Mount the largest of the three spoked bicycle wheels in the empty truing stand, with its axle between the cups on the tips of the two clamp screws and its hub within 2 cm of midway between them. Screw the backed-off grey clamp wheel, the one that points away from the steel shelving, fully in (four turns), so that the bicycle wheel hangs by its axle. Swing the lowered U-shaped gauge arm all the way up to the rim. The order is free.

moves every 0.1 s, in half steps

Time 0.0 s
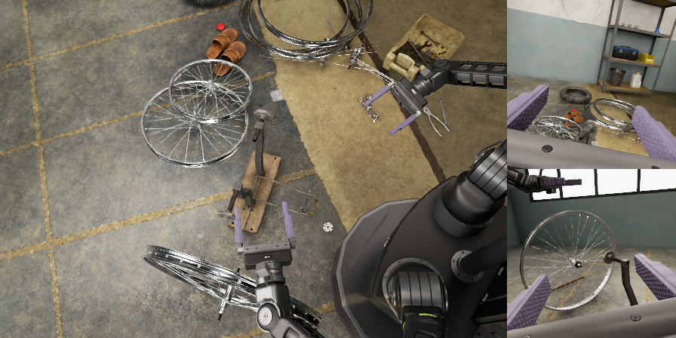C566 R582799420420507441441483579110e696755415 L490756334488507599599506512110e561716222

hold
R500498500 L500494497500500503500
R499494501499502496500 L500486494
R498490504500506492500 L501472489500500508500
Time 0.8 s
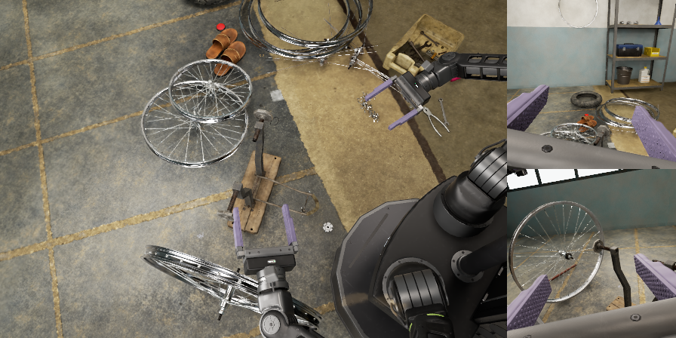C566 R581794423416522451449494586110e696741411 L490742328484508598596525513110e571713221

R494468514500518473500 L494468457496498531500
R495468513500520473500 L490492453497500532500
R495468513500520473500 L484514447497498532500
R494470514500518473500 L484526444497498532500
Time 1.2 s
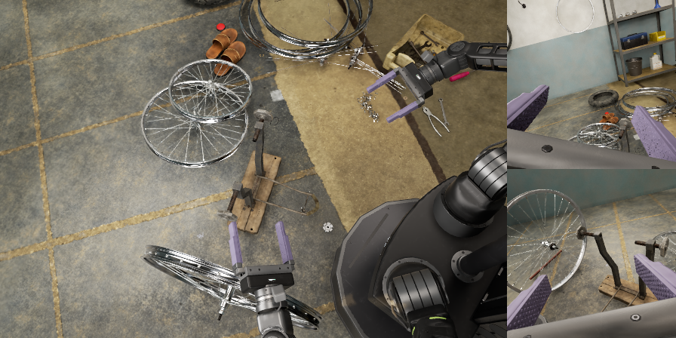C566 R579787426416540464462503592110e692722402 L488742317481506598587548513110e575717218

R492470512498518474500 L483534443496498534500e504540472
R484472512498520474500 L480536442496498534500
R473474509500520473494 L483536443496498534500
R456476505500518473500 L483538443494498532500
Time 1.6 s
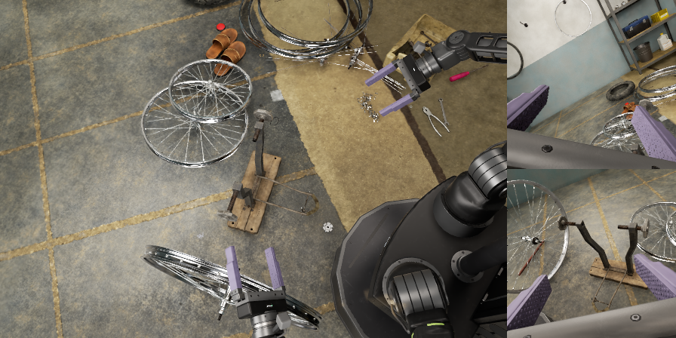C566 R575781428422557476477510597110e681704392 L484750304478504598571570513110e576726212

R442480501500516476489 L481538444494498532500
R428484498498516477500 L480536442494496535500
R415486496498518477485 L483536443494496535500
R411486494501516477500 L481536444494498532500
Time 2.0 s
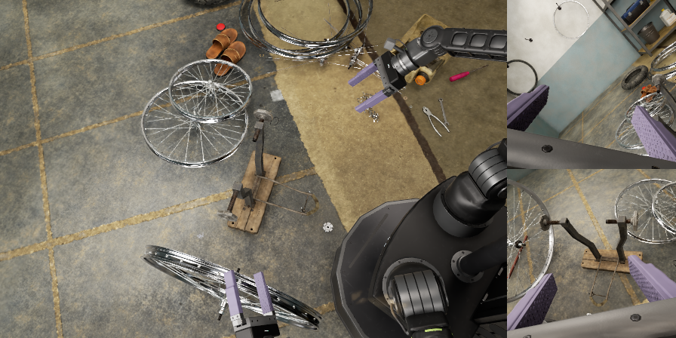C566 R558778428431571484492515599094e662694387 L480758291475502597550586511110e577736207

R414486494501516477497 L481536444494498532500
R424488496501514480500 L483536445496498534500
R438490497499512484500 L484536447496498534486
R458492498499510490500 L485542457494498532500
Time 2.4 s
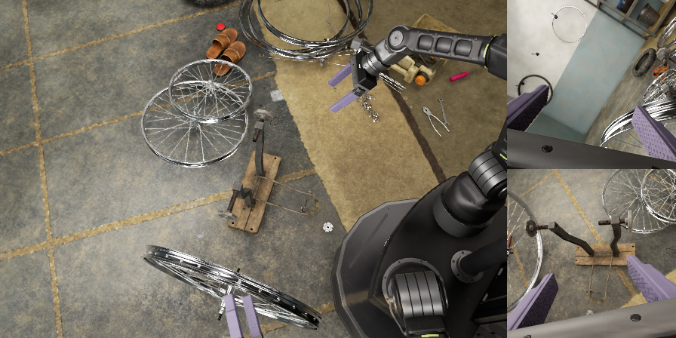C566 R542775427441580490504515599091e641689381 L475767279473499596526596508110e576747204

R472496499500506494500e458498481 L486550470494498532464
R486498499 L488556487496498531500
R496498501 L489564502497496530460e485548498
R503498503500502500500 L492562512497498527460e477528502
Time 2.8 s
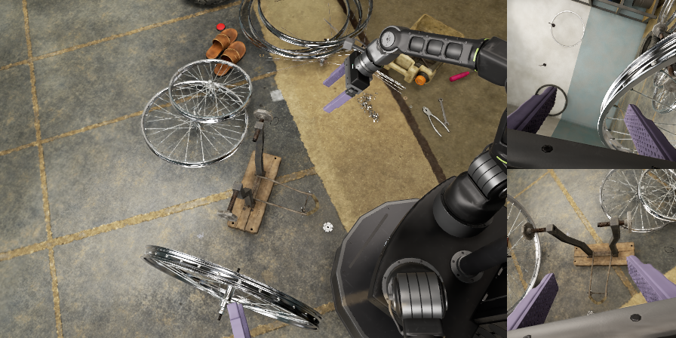C566 R539775426443581492506514599091e635689378 L473781277473495596502600506086e573759203

L494556517495498521460e480520502
L496544517495498515500e486516502
L498528513498498510500e487506504
L500514506500500506500
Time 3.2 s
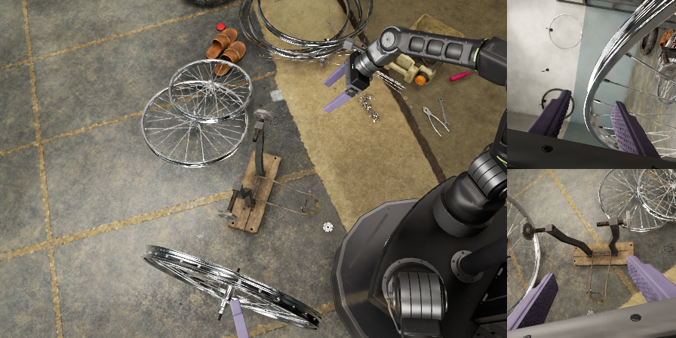C566 R539775426443582492507514599091e635689378 L472789280472494596491600504051e569763203

L501502501499500501500
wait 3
L501498501
hold
R503498503 L501496501
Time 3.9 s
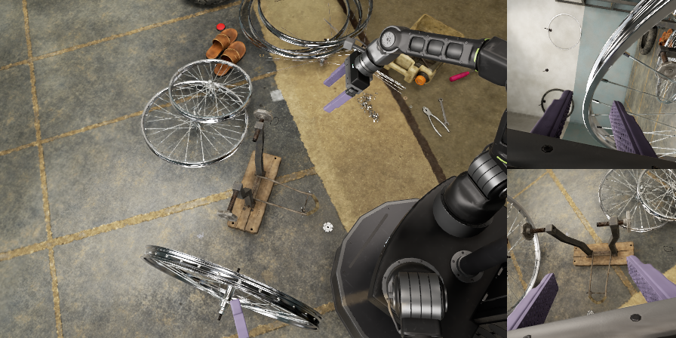C566 R539775426443582492507514599091e636689378 L472790280472494596491600504050e569763203

hold
hold
L501498501
L500498508
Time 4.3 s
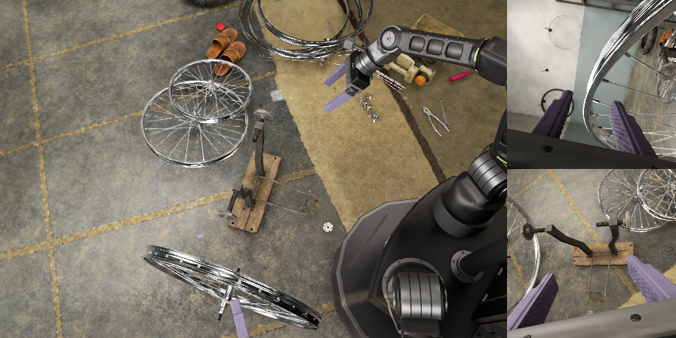C566 R539775427443582492507514599091e636689378 L472789280472494596491600504050e569763203

L498496518500500500495
L494496532
L489496545499500501490
L487494555
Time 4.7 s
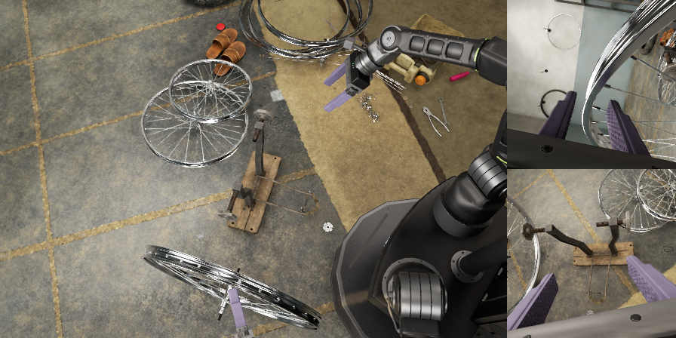C566 R539775427443582492507514599091e636689378 L470789288472494596491600503040e566763204

L486494559500500500496
L486494556
L488494549
L493496536
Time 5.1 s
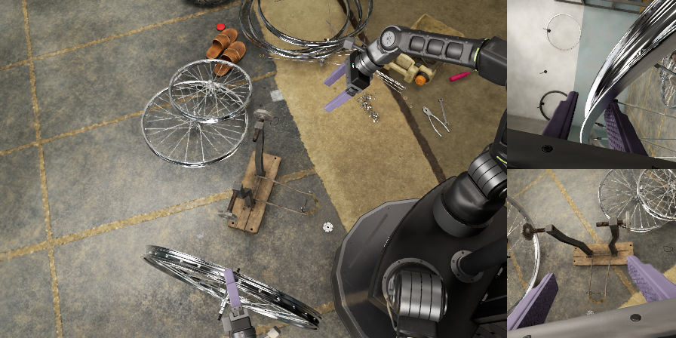C566 R539775427443582492507514599091e636689378 L466788300473494596491600503037e560765205

L496498522
L498498510
hold
hold
L503498500501500501463
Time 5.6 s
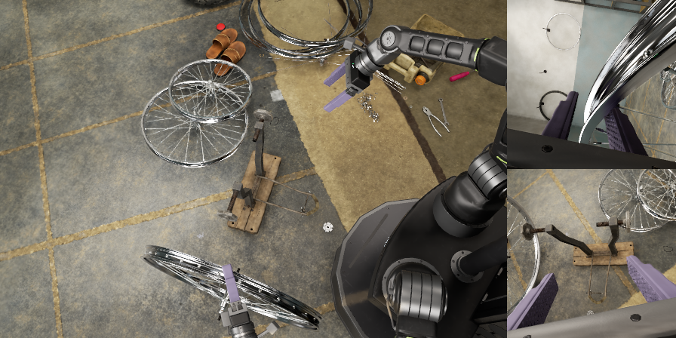C566 R539775427443582492507514599091e636689378 L466788302472494596491600503037e559766206

hold
hold
hold
hold
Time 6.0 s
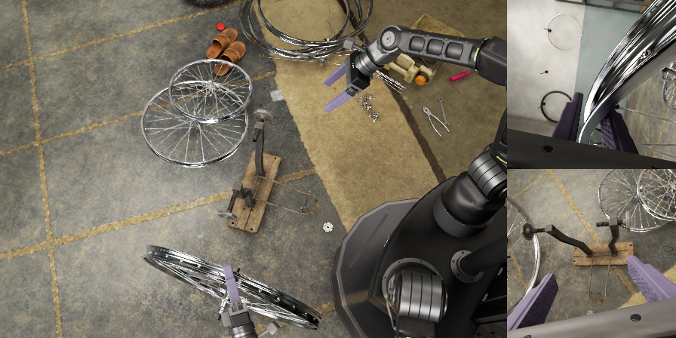C566 R539775427443582492507514599091e636689378 L466788302473494596491599504020e559766206

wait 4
L500498500500500500500
hold
hold
hold
R503494500e500494500 L503494500e500492500
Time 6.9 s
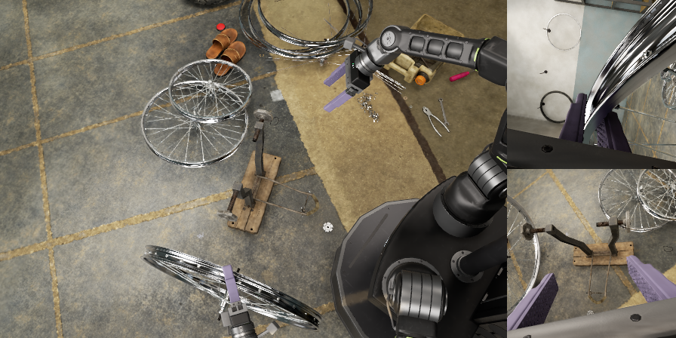C566 R539775427443582492507514599091e636689378 L466788302473494596491599504015e559766206

R503482500e500480500 L503480500e500478500
R501468499e499468501 L501464501e500466500
R501462499e497462500 L503452503e500458500
R503470500e497470500 L504456502501500504500e500470500
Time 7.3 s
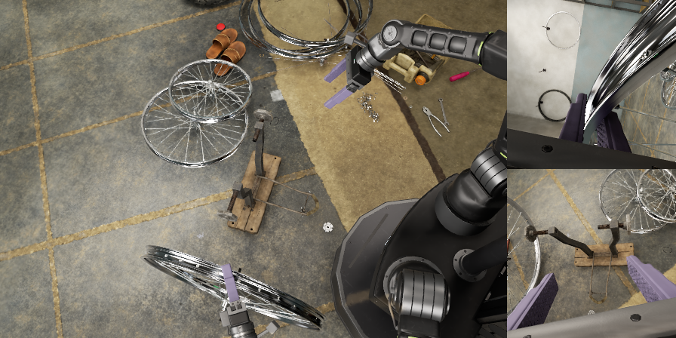C566 R539769427443582492507515599091e636683378 L466783302472496596493600503015e559759206

L501472501e500492500
L501486501503500506500
hold
hold
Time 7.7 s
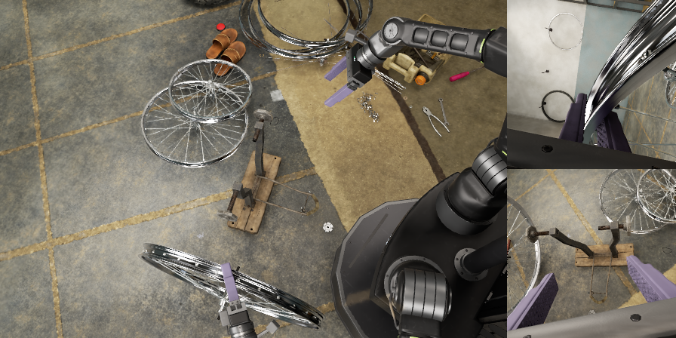C566 R539768427443582492507514599091e636682378 L466781302472494596491600504015e559758206

hold
L501484501
L498474504500500503500
L495460507
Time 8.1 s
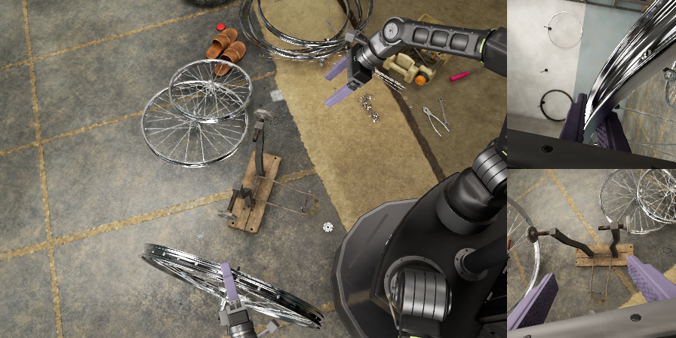C566 R539767427443582492507514599091e636682378 L465779302472495596492600503015e559756206

L492446510500502500500
L488428514500502500500
L487414515499500499500
L489404518500498500500
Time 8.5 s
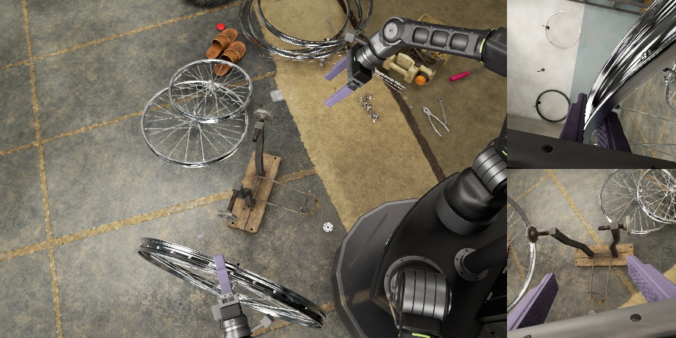C566 R539768427443582492507514599091e636682378 L463765305472499596496600500015e557746207

L493396520503500500500
L499392520503502500500
L505390520
L510390520501498504500
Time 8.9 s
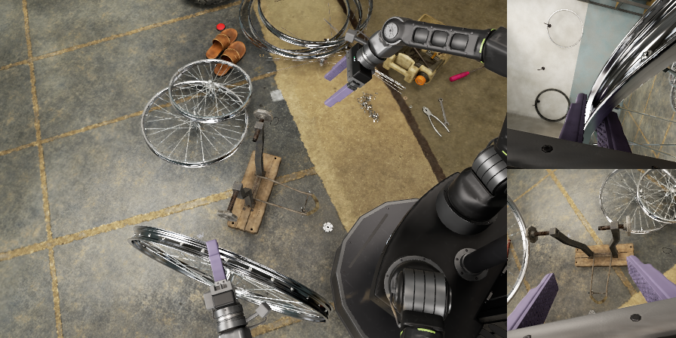C566 R539768427443582492507514599091e636682378 L462744309472501596500600499015e558732210

L516390521503498506500
L519390521504500504500
L522388521504500504500
L522388521
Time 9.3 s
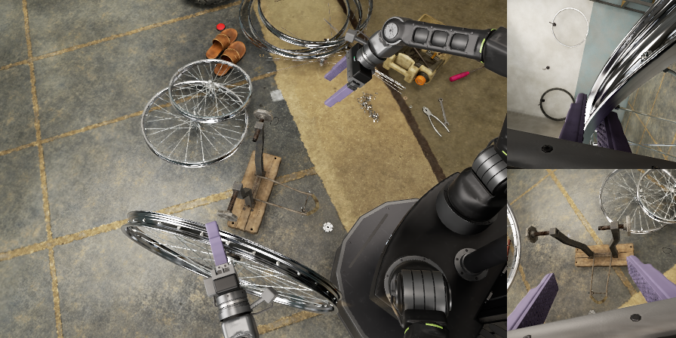C566 R539768427443582492507514599091e636682378 L465722313470501595499600499015e563720214

L520388522
L522390524504500504500
L524394529504498504500
L529400535505496506500
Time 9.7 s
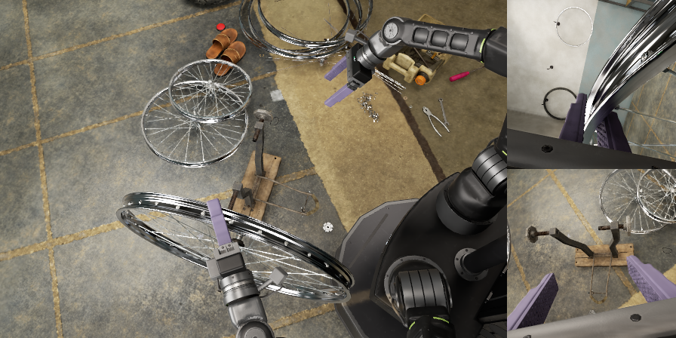C566 R539768427443582492507514599091e636682378 L469700319468502595500600498015e568709220

L535404544
L539412551504500504500
L544422560503500503500
L543434569503498503500
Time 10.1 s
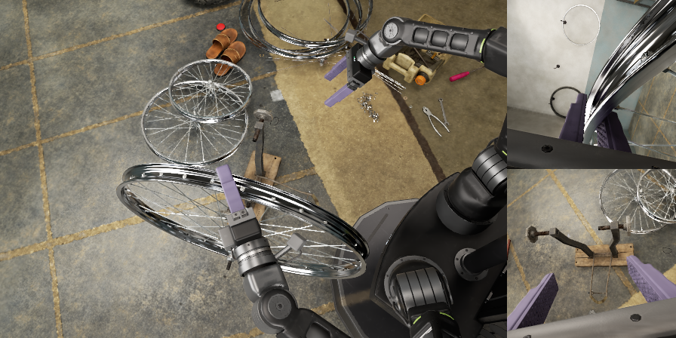C566 R539768427443582492507514599091e636682378 L476683330464500593499600499015e572702225

L545444576
L544458581500502503500
R503498500 L543470586499500501500
L540484591
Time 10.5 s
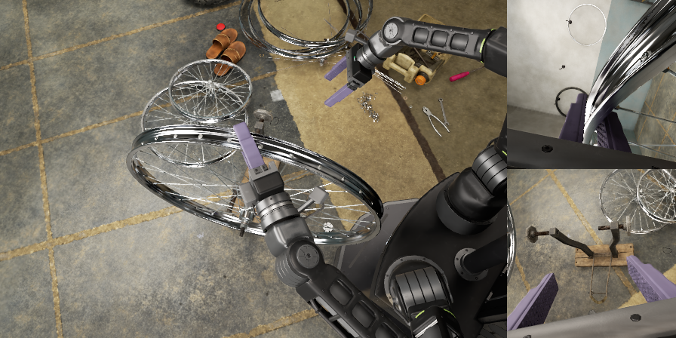C566 R539768427443582492507514599091e636682378 L484674348461498592498600501015e572697231

L535494595499502501500
L535498598497502503500
L536500597496500501500
L536500597
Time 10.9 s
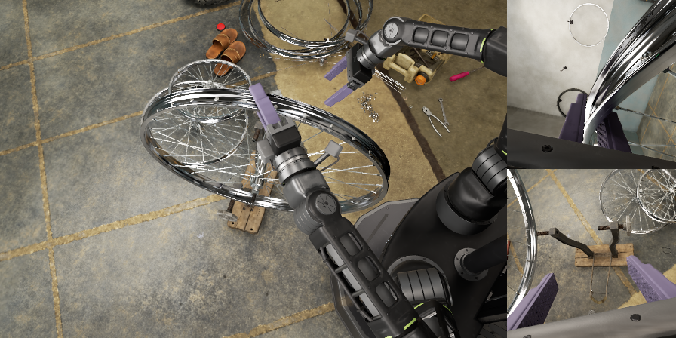C566 R539768427443582492507514599091e636682378 L491675369459497591497600502015e567692239

L532504598496502498500
L528510593497500500500
L526518588
L520528576496502501500
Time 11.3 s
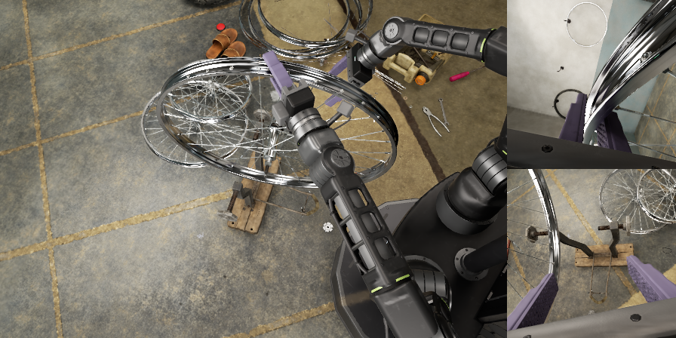C566 R539768427443582492507514599091e636682378 L498678390458497591498600503015e560688251

L511534566e497476559
L502538555e515470562
L494544546e518474559
L491540535
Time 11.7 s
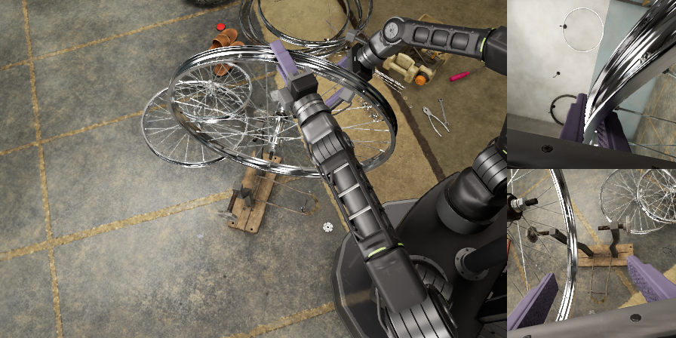C566 R539768427443582492507515599091e636681378 L501686403460497591498600502015e559684261

L486532523496496501500
L486540523e552476566
L478560526496494501500e543482577
L468586524e528488585
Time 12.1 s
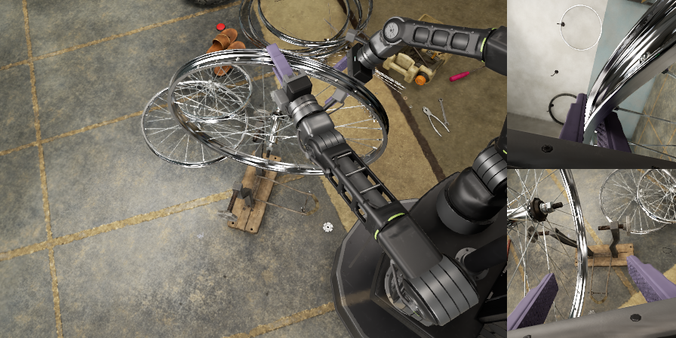C566 R539767427443582492507515599091e636682378 L497698408458497591498600503015e567680275

L467590514494498500500e515498579
L463592507494496500500e505504574
L460592504493494498500e499510576
L462588505e495516578
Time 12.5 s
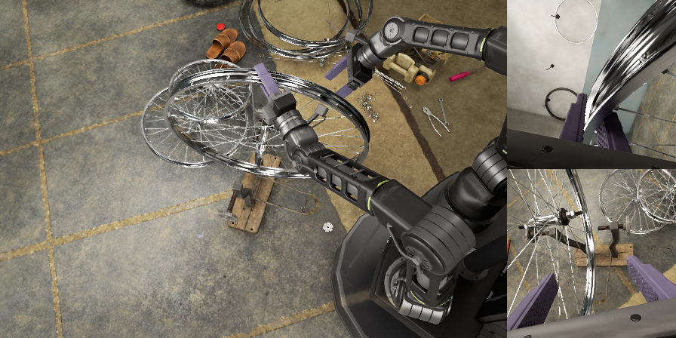C566 R539768427443582492507515599091e636681378 L489720411456496590497600503015e569681295

L466590504494498500500e488524576
L466590501e487528572
L472592501493496498500e484532569
L476588500e479536560
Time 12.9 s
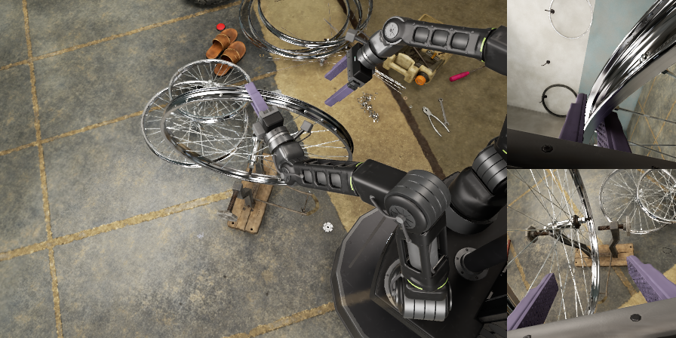C566 R539768427443582492507515599091e636681378 L482742413455496589496600503015e565689315

L480582499e481536550
L486570499e482534540
L489554499e486528532
L493538498e489520524
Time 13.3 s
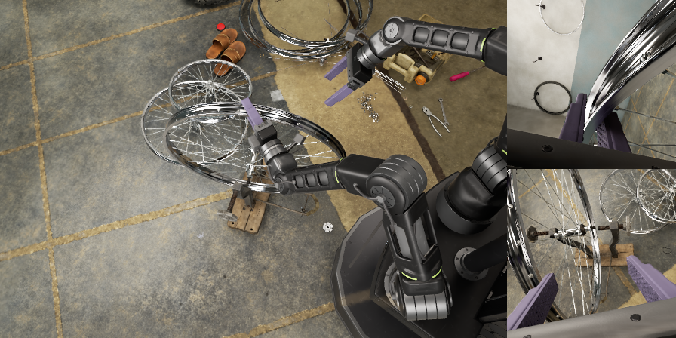C566 R539768427443582492507515599091e636682378 L478760413454498589498600501015e559698326

L496522498e495512513
L499510499
hold
L500490497501498501500
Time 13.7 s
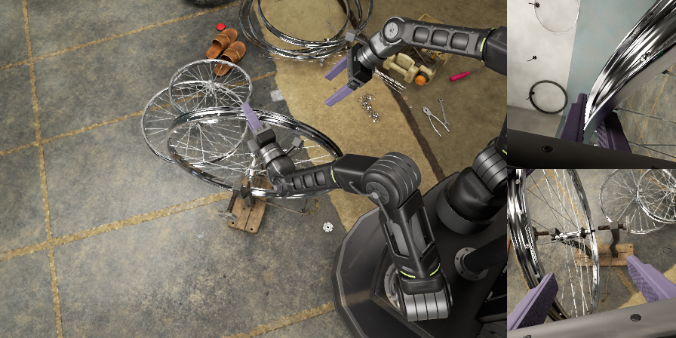C566 R539768427443582492507515599091e636682378 L478765413454500589499600499015e559700328

hold
hold
hold
hold
